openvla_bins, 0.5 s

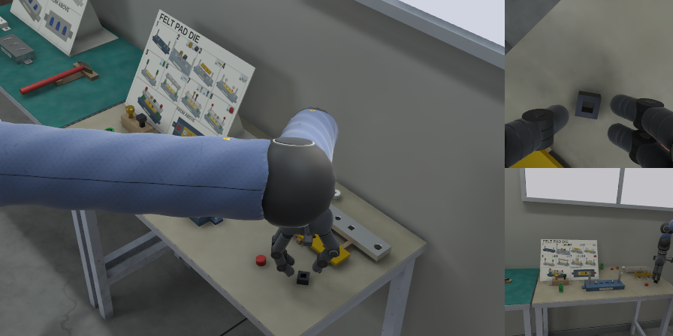R 112 210 1601, 1 78 62, -100 -4 6, 38, tips 0 -31 177, 15 29 178, -15 30 179. Base. Camera 1221, 0 -78 -63

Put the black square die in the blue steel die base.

129 144 141 128 141 141 57 128 129 128 128 126 128 128 127 128 128 128 128
